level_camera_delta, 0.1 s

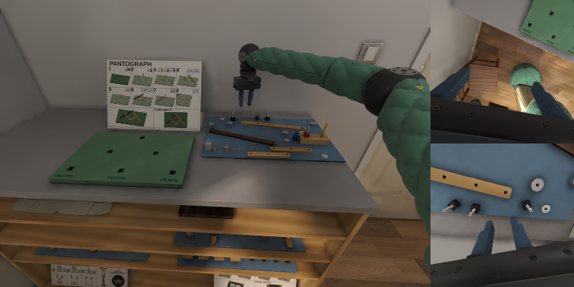R 140 376 875, 0 100 0, -97 0 -25, 31. L -591 -19 334, 0 100 0, 99 0 11, 110. Base. Head -6 34. Camera 466, 0 57 82, 100 0 0

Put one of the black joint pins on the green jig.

R490500497 L500500500 B500500500
